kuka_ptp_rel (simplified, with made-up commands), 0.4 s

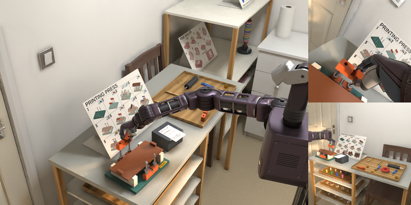R joints 83 19 -95 55 53 -59 72, 698 -124 131, 6 5 -100, 93 -36 3, 16, tips 13 25 104, 20 54 105, 5 54 105, -8 35 47, -18 35 43. Torso joints 638. Base. Camera 216 1029 1153, 24 -80 -55, -96 -29 0

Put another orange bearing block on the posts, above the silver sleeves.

PTP_REL {A1 -1.14, A2 -0.29, A3 -0.06, A4 -0.68, A5 -0.82, A6 0.93, A7 0.41}
GRIP(1.0)
